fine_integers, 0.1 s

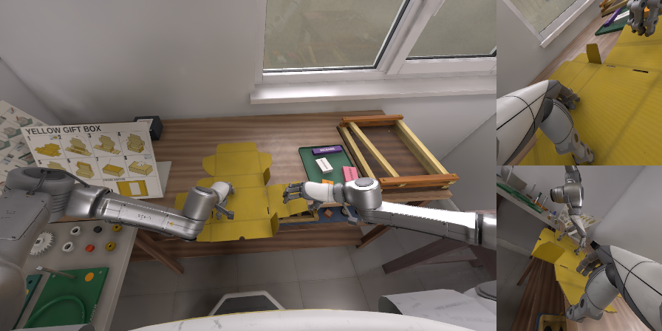R 460 -211 43, 14 35 -93, 35 86 38, 71, tips 11 6 134, 25 93 135, 6 94 135, -11 94 131. L 495 51 16, 1 0 -100, -94 35 -1, 92, tips 10 5 133, 25 -110 135, 6 -97 134, -11 -105 131. Base. Camera 126 -8 702, 63 -5 -78, -8 -100 0
45980,-21141,4327,5776,29555,5769,7130,1130,611,13393,2490,9341,13541,640,9379,13520,-1112,9427,13109,49548,5144,1648,-17808,25739,-99,9219,955,492,13339,2456,-11039,13526,573,-9655,13368,-1114,-10511,13107,0,0,0

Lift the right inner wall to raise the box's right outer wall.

46711,-19406,7676,6274,29400,5746,6749,1230,1012,13394,2487,9376,13540,638,9396,13522,-1109,9443,13109,49432,5301,310,-17879,25758,-180,9184,958,39,13414,2454,-11065,13604,652,-10422,13549,-1116,-10504,13144,-1,0,1
